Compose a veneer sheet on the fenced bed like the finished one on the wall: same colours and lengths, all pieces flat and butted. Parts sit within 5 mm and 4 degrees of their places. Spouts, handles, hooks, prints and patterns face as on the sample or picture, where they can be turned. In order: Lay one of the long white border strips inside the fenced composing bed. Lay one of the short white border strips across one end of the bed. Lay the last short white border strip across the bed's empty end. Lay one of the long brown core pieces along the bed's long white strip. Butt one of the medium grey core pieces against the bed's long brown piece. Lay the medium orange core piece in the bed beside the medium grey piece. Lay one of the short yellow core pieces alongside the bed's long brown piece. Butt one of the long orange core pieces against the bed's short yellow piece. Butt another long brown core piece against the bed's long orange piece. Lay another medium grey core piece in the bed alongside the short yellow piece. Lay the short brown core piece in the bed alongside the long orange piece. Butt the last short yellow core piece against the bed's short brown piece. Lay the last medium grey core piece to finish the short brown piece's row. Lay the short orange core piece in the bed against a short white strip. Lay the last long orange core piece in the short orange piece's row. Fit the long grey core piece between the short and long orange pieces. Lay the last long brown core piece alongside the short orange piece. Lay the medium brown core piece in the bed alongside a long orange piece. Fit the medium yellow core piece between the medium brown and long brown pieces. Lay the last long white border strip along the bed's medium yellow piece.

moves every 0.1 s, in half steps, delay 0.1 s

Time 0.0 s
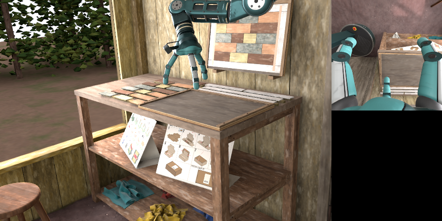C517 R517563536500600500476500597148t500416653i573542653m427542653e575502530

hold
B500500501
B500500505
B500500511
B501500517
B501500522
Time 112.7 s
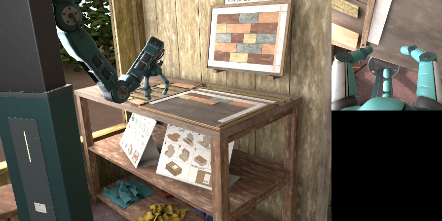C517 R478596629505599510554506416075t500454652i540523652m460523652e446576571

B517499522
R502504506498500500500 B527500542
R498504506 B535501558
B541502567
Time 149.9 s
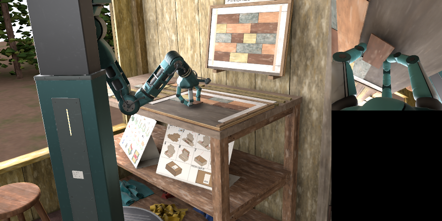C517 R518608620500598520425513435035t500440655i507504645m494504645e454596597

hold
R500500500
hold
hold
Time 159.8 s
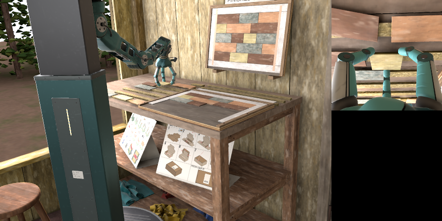C517 R488605733500600500519500402067t500459652i535520652m462522653e459560660

R508484477
R503494490
hold
hold
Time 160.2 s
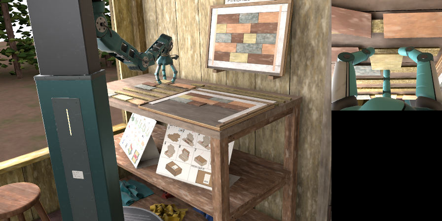C517 R490602730500600500519500402067t500459652i535520652m462522653e460562658

hold
R502500500e500494498
Re498490498
R500502500e498486496
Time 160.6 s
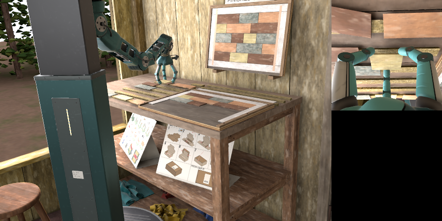C517 R490602730500600500519500402067t500459652i535520652m462522653e460561658

Re496484496
Re496480494
Re496476494
Re498472494
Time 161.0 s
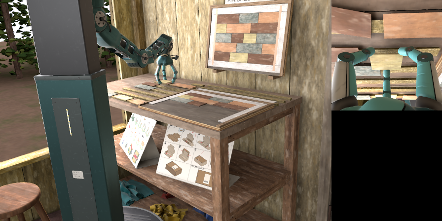C517 R490602730500600500519500402067t500459652i535520652m462522653e460558657

Re498468494
Re498466496
Re498464496
Re498464496
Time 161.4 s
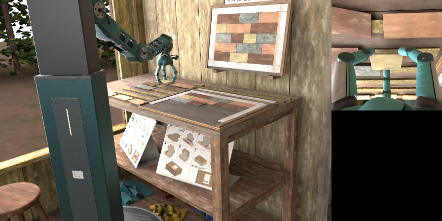C517 R490602730500600500519500402067t500459652i535520652m462522653e460551656

Re498462498
Re500460498
Re500458500
Re500456502
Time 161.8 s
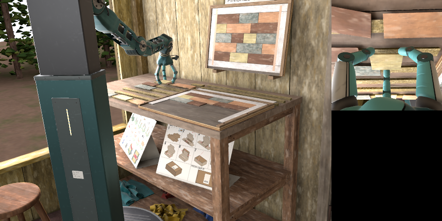C517 R490602730499600500519500402067t500459652i535520652m462522653e459542656

Re502454504
R500498500e502452506
Re504452506
Re505458508
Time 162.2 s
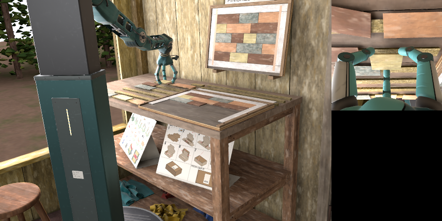C517 R490602730500600500519500402067t500459652i535520652m462522653e460533657

Re504468506
Re502476506
hold
hold
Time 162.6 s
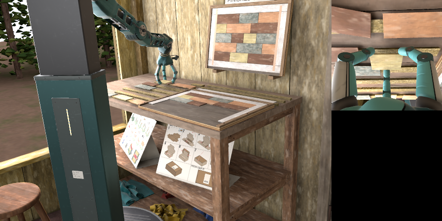C517 R490602730500600500519500402067t500459652i535520652m462522653e461525658

hold
R507498483
R515498463
R527498436502500498500
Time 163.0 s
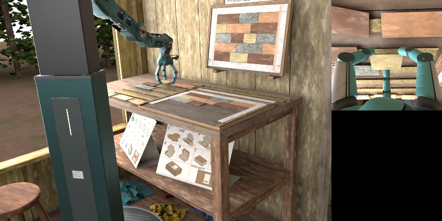C517 R491602727500600500519500402067t500459652i535520652m462522653e461526657

R535496415
R540498400
R540498400500498500500
R540500400
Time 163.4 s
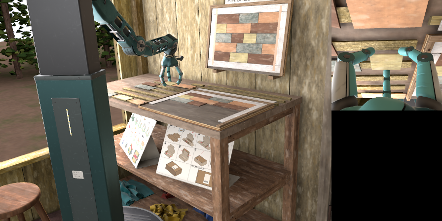C517 R499602709501600501519501402067t500459652i535520652m462522653e459541642

R540500402500500498500
R542498400500500498500
R540498400
R540498400
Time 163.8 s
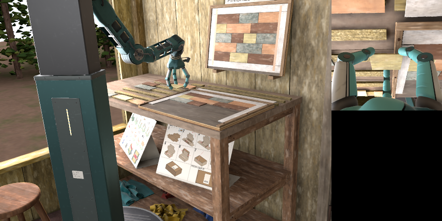C517 R507601688502600502520502402067t500459652i535520652m462522653e459548629

R540500400500500498500
R542500402
R542498402
R540498402500498500500
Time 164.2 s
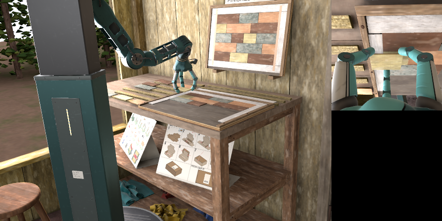C517 R516601667503600503520502402067t500459652i535520652m462522653e460552618

R540498402
R540498400
R540498402500500498500
R540500402
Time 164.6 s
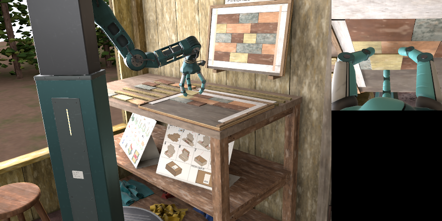C517 R525601646503600503521503402067t500459652i535520652m462522653e463552610

R540500402500500498500
R540500402
R540500404
R535508415500500500500
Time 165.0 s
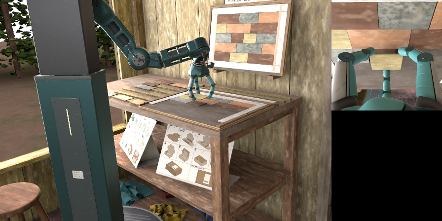C517 R534601626504600504521503402067t500459652i535520652m462522653e468550602

R528518429
R520524452
R512522471
R505516488
